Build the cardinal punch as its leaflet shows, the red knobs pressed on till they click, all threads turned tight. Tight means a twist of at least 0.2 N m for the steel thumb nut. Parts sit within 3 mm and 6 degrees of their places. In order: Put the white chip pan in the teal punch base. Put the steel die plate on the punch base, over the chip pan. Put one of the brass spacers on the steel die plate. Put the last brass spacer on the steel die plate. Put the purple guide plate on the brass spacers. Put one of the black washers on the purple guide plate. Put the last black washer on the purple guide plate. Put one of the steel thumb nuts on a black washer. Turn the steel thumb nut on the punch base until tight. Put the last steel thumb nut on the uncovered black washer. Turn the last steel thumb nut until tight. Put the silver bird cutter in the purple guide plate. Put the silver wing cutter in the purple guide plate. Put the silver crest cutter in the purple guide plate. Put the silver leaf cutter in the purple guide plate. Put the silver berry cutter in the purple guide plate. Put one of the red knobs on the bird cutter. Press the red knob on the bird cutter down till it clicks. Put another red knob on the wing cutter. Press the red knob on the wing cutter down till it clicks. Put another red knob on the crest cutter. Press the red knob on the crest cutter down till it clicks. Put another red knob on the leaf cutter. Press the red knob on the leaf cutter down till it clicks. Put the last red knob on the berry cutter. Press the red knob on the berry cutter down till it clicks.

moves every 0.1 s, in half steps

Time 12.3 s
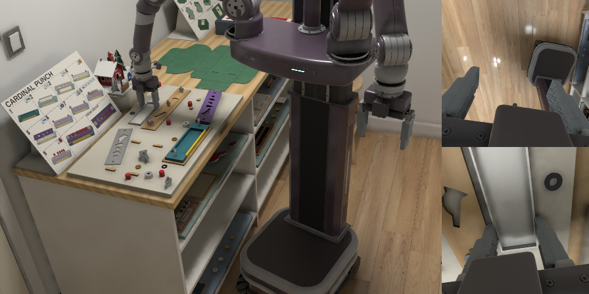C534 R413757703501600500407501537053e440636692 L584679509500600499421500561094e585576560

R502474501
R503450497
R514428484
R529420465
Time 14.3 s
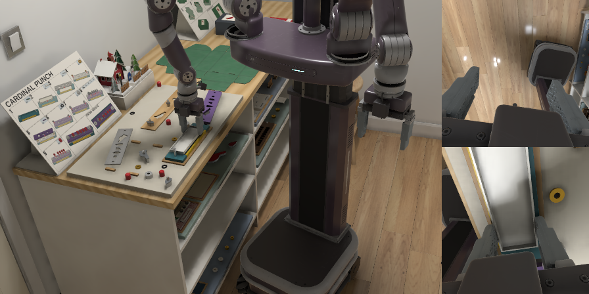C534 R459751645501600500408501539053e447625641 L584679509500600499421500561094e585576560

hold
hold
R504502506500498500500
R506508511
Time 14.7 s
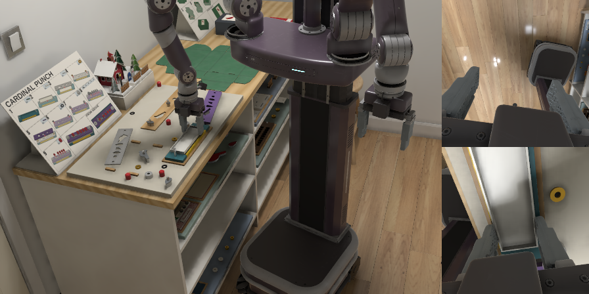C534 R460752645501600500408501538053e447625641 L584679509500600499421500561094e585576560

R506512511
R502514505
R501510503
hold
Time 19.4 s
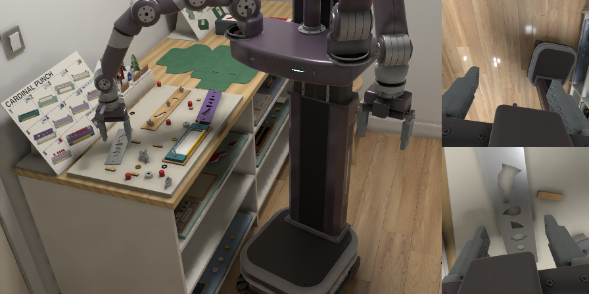C534 R393749637501600500600499493076e434636647 L584679509500600499421500561094e585576560

R502542505500500500492
R502546505
R501534503
R501518503
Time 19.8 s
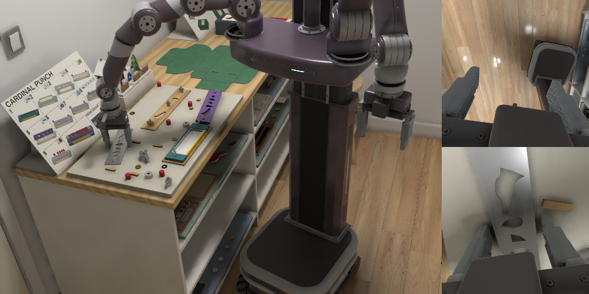C534 R393758638501600500600499493068e433645647 L584679509500600499421500561094e585576560

hold
R502502501500500500460
R502502501500500500460
R502502501500500500490
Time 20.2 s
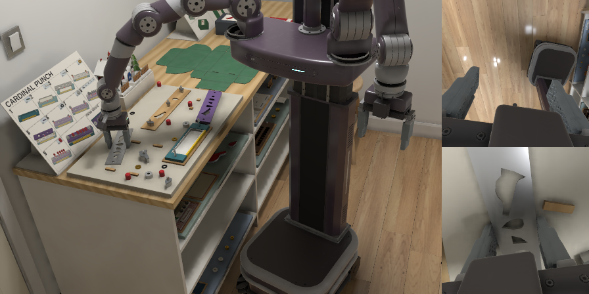C534 R393758638500600500600500493056e433645647 L584679509500600499421500561094e585576560

R502502501500500500490
R502502501500500500490
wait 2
R502476501
R504446502500496500500
R520414500500474500500
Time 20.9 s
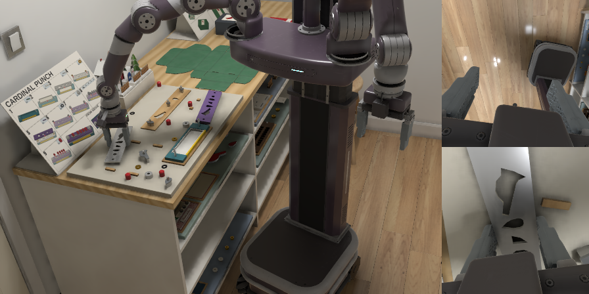C534 R393754638500600500600500494056e433640647 L584679509500600499421500561094e585576560

R546404501501446498500
R569432498501418498500
R584468498500398500500
R591490497499388497500
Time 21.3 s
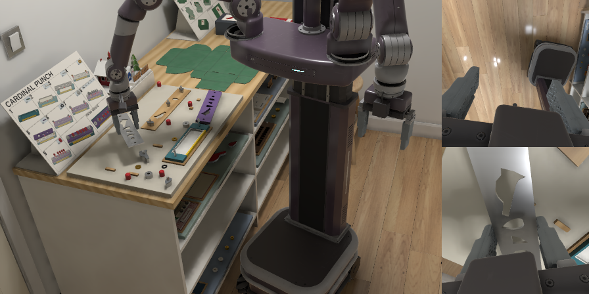C534 R406741637500600500587500548056e438622646 L584679509500600499421500561094e585576561

R589496496499388497500
R591498497501386498500
R592496500500386500500
R592494500500386500500
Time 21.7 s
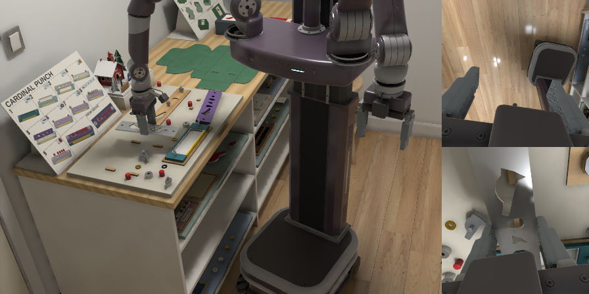C534 R424741637500600500522500598056e443616643 L584679509500600499421500561094e585576560

R590496499501390498500
R580496498501402498500e506490476 Le502500501
R569498498499414497500e505492478
R566498499500418500500e512498479
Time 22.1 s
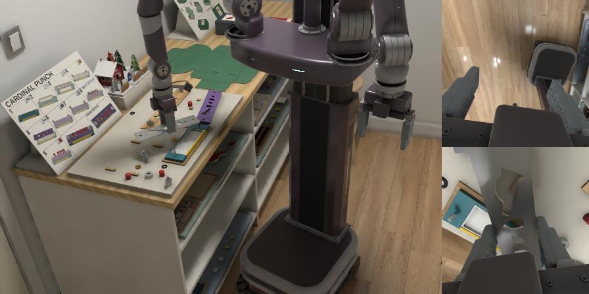C534 R441740636500600500450500587056e446613639 L584679509500600499421500561094e585576561

R572498500500412500500
R572500500500412500500
R553514500501436498500
R530522502500464500500
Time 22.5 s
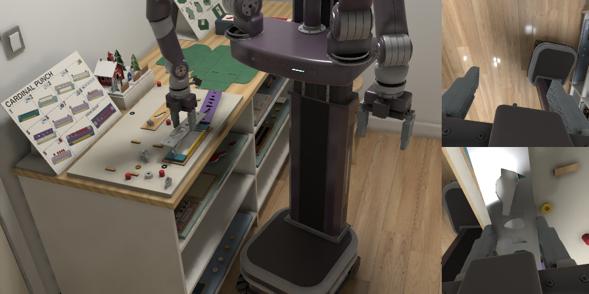C534 R455742636500600500411500545056e449615634 L584679509500600499421500561094e585576560

R512516503500486500500
hold
hold
R502496501498500499500
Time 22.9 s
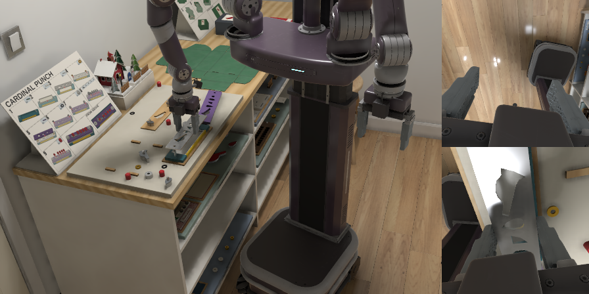C534 R456744636500600500408500539056e449617633 L584679509500600499421500561094e585576560

hold
R501498503500500500500
hold
hold
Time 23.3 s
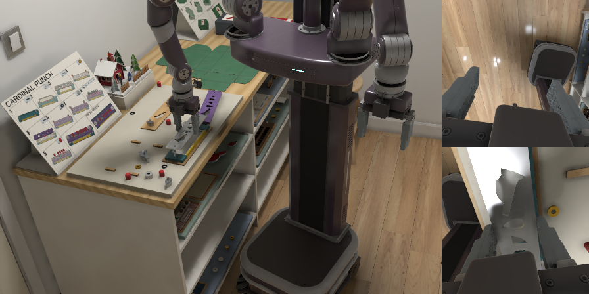C534 R456744636501600500408501539056e449617633 L584679509500600499421500561094e585576560

R498500504
R496504505
R498508504
R499508502
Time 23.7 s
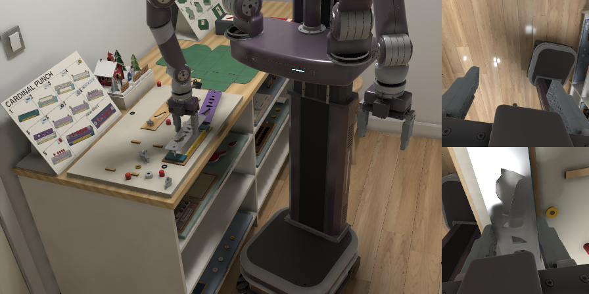C534 R455746636501600500408501539056e448619634 L584679509500600499421500561094e585576560

hold
hold
hold
R501506503
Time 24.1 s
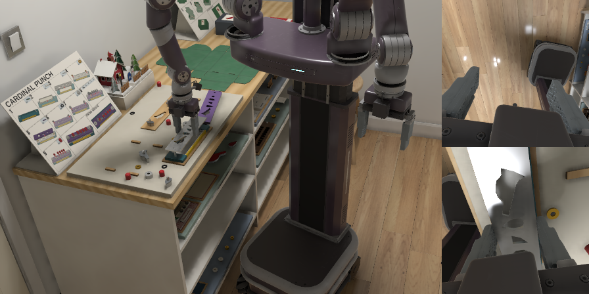C534 R455747636501600500408501539056e448619634 L584679509500600499421500561094e585576560

R502516501
R502522501
R502522501
R501520503
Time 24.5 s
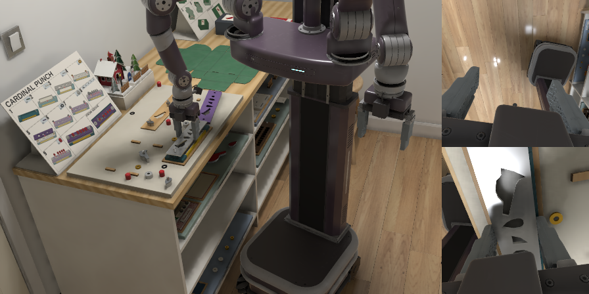C534 R455751636501600500408501539056e447624633 L584679509500600499421500561094e585576560

R499516502
R501508503
hold
hold
